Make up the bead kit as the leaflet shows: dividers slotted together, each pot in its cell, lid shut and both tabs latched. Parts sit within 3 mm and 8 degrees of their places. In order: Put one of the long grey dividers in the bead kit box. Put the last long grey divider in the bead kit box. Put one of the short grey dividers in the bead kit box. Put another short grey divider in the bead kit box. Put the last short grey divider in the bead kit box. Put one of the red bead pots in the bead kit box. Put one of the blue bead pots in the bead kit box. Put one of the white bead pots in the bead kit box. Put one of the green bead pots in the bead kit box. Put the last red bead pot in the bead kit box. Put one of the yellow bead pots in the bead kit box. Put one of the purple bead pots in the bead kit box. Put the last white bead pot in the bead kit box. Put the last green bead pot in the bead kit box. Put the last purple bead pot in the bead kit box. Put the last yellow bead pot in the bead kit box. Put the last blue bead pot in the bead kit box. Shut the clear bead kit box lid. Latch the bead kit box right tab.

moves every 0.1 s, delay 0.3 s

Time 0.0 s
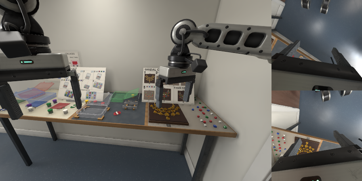C520 R534541330500600500407500463110e596500296 L450531302500600500407500463110e406489246 E478521

hold
R500497500 L500497500
R500491500e500491500 L500491500e500491500
R500483500e500482500 L500483500e500482500
R500477500e500478500 L500477500e500478500
R500475500e499478500 L500475500e501478500
R500476500e499478500 L500476500e501479500
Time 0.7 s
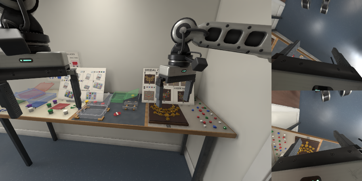C520 R534541330500600500407500463110e596501296 L450531302500600500407500463110e406490246 E478521

R500479500e500480500 L500479500e500480500
R500481500e500481500 L500481500e500480500
R500484500e501481500 L500484500e499481500
R500490500e501485500 L500490500e498484500
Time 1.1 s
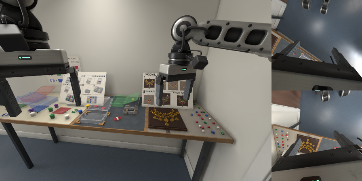C520 R534539330500600500407500463110e596500296 L450530302500600500407500463110e406489246 E478521

hold
hold
hold
hold
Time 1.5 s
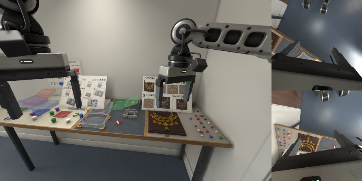C520 R534541330500600500407500463110e596501296 L450532302500600500407500463110e406489246 E478521

hold
L500499500 B502500501
B508500505
B517500510
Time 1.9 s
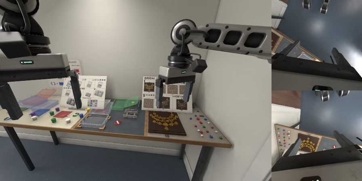C520 R534541330500600500407500463110e596500296 L450532302500600500407500463110e406489246 E478521

B527500516
B536501521
R499500501 B544501526
B551501530
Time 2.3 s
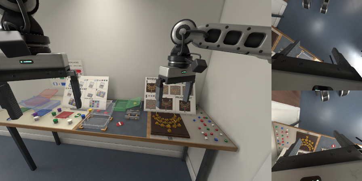C520 R534541330500600500407500463110e597500294 L450531302500600500407500463110e407489245 E478521

B557502534
B561502537
B565502539
B567503540
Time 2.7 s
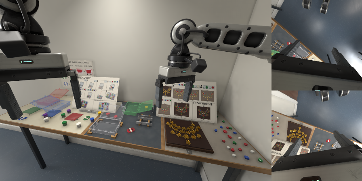C520 R534541330500600500407500463110e598500292 L450531302500600500407500463110e407489244 E478521

B568503540
L499500499 B567503540
B565502539
B562502537
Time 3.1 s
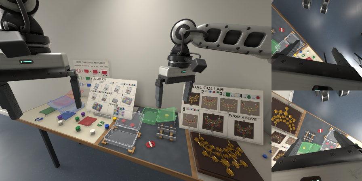C520 R534541330500600500407500463110e599500291 L450531302500600500407500463110e408489244 E478521

B557502534
L500500500 B551502530
B544501526
B537500522
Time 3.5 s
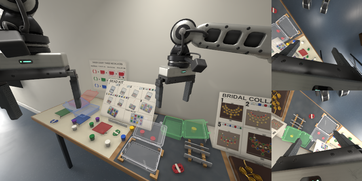C520 R534541330500600500407500463110e596500296 L450531302500600500407500463110e406489245 E478521

B528500517
R501500499 B519500512
L501499499 B509500506
hold
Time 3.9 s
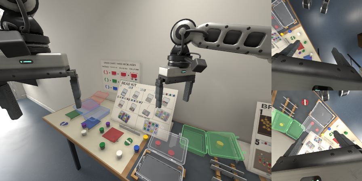C520 R534541330500600500407500463110e597500294 L450531302500600500407500463110e407489245 E478521

hold
hold
hold
hold
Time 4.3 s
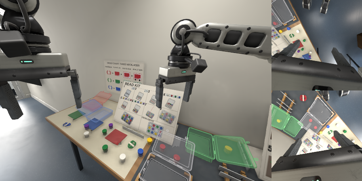C520 R534541330500600500407500463110e596500296 L450531302500600500407500463110e406489246 E478521

hold
E500503
E499522
E498551
E497580
E496593
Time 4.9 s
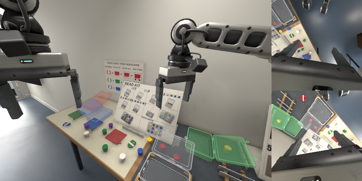C521 R534541330500600500407500463110e596500296 L450531302500600500407500463110e406489246 E478522

E496585
E497557
hold
hold
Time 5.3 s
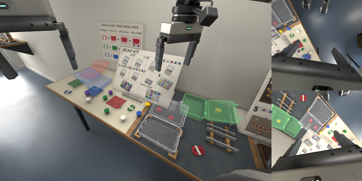C539 R533534333500600500408500462110e595493300 L449524304500600500408500462110e406481248 E477540

hold
hold
hold
hold
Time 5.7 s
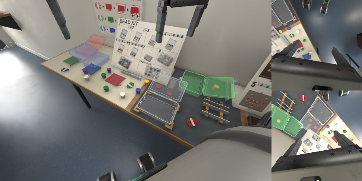C548 R532531335500600500408500461110e595490303 L448521306500600500408500461110e406478249 E477549

R496500504500507500500
R493500508500513500460
R491500510500516500460
R490500510500518500460
R490500510500519500460
R490500511500519500474e487491503
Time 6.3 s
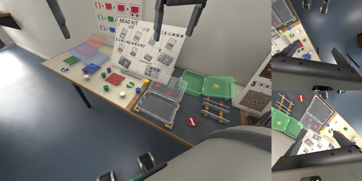C548 R530531337500600500405500470092e593489304 L448521306500600500408500461110e406478249 E477549

R490500511500519500500e487491502
R490500511501518500500e487493503
R490500511501518500500e488497505
R490500511500519501500e489502508
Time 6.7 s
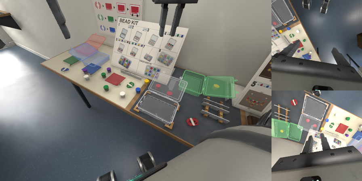C548 R526531342500600500400500502026e586485306 L448521306500600500408500461110e406479249 E477549

R490500511500519501500e489502508
R490500511500518500500
R490500511500518500500
R490500511500519500500
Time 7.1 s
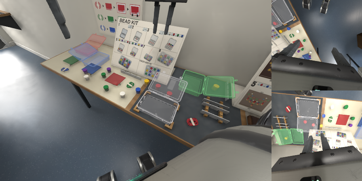C548 R522531346500600500404500527026e582484308 L448521306500600500408500461110e406478249 E477549

R490500511500519500500
R489500510501518500500
R489500510501518500500
R490500511500518500500e487502506
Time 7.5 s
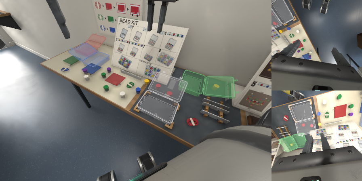C548 R517531351500600500415500553026e576483310 L448521306500600500408500461110e406478249 E477549

R491500511500519500500e487504507
R490501511500519500500e486501505
R490500511500518500500
R490500511500518500500
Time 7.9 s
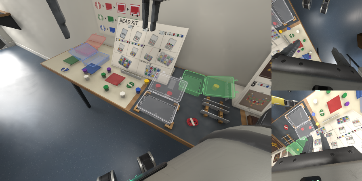C548 R513531356500600500433500575026e570483313 L448521306500600500408500461110e406478249 E477549

R490500511501518500500
R490500511501519500500
R490500510500519500500
R490500511500518500500
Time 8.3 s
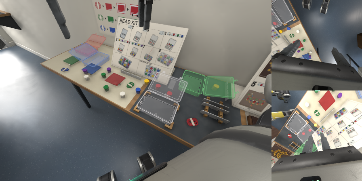C548 R508531362500600500461500592026e561483315 L448521306500600500408500461110e406478249 E477549

R490500511500518500500
R490500511500518501500e485507505
R490500510501519501500e485507506
R490501511501519500500
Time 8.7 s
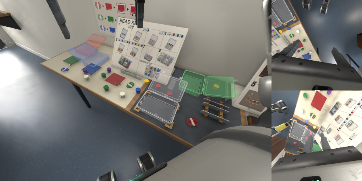C548 R504531366501600500485500599026e555484316 L448521306500600500408500461110e406478249 E477549

R489500511500518500500
R489500511500518500500
R490501511500519500500
R491504510500518500500
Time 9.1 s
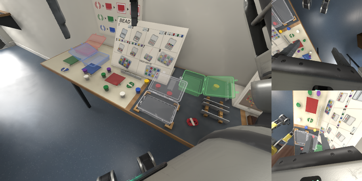C548 R499531371500600500514500599026e548487318 L448521306500600500408500461110e406478249 E477549

R492517509500516500500
R493532508500514500500
R495545506500508500500
R498552502e514518511
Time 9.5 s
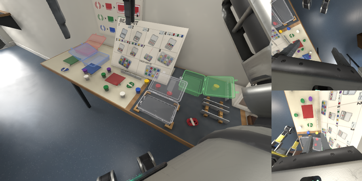C548 R494532376500600500544500590026e537492320 L448521306500600500408500461110e406478249 E477549

R500554500501500500500e517522513
R500554500
R500554500
R500554500
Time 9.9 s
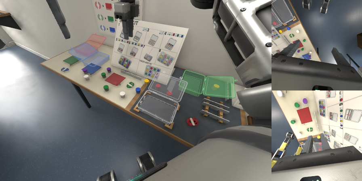C548 R493550378500600499553501585026e539498323 L448521306500600500408500461110e406478249 E477549

R501553501
R500550500
R500540500
R500527500
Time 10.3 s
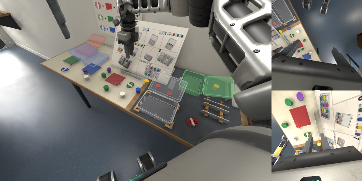C548 R493574378500600500553500585026e543508327 L448521306500600500408500461110e406478249 E477549

R500513500
R500504500
hold
hold
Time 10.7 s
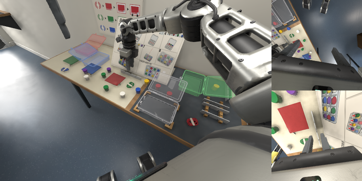C548 R493592378500600500553500585026e542517329 L448521306500600500408500461110e406478249 E477549

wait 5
R500508500500500500492
R499517500
R499523500
R500523500
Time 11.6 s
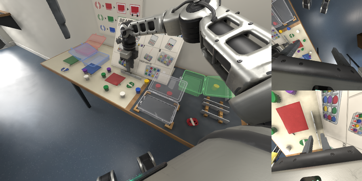C548 R493593378500600500553500585026e542517329 L448521306500600500408500461110e406478249 E477549

R500517500
R500509500500500500500
R500503500
hold
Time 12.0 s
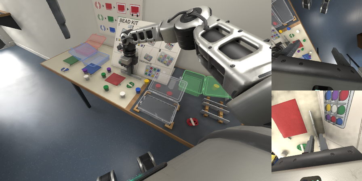C548 R493602377500600500553500585018e541523329 L448521306500600500408500461110e406478249 E477549

R500500500500500500482
hold
hold
hold
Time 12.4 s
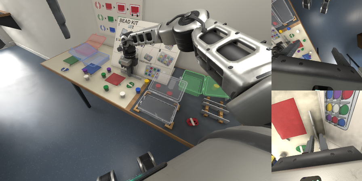C548 R493604378500600500553500585013e540524329 L448521306500600500408500461110e406478249 E477549

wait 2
R500489500
R500478499
R502469496
R506467490
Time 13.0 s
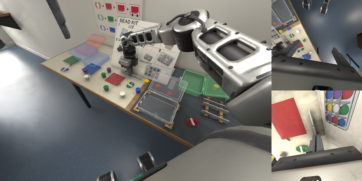C548 R493602377500600500553500585002e541523329 L448521306500600500408500461110e406478249 E477549

R515472479
R522482467e542477496
R526491460
R526498458
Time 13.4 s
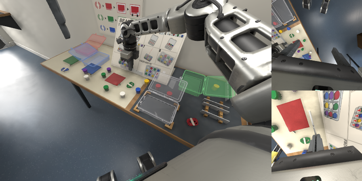C548 R496589373500600501553500585002e549513328 L448521306500600500408500461110e406478249 E477549

R527501458e543498491
R527501458e541502490
R527500458
R527500457499499499500e538503486
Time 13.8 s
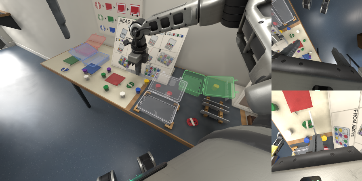C548 R506587357500600501552500585002e564507326 L448521306500600500408500461110e406478249 E477549

R527501458e536511486
R527502459e535511484
R526507460e534513483
R523511465e528519485
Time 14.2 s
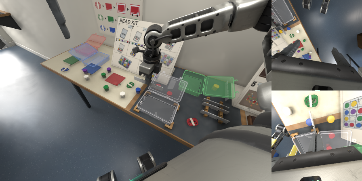C548 R518587338500600500552500586002e581508321 L448521306500600500408500461110e406478249 E477549

R515515477e518515491
R507516489e507508497
R502510496e502503500
Re499501501
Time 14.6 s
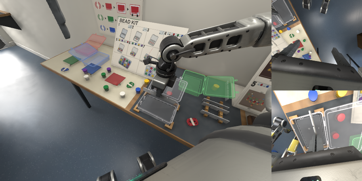C548 R528590322500600500552500586002e596515313 L448521306500600500408500461110e406478249 E477549

R500500501
hold
hold
hold
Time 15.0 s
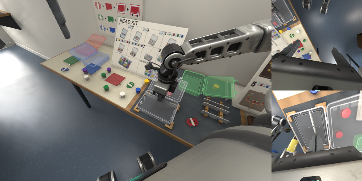C548 R529594320501600500552500586002e597517313 L448521306500600500408500461110e406479249 E477549

hold
R500501500
R501502499500500501500
R501503499
R500504500
R500505500
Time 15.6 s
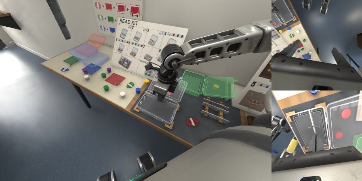C548 R529594321500600500552500586002e597517313 L448521306500600500408500461110e406479249 E477549

R500505500
R500505500
R500505500
R500506500
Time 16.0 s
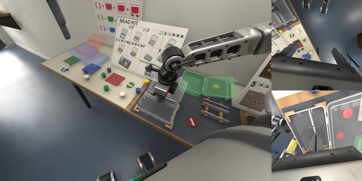C548 R529596320500600500552500586002e598518313 L448521306500600500408500461110e406479249 E477549

R500506500e502507500
R500505500e501508500
R500505500
R500505500
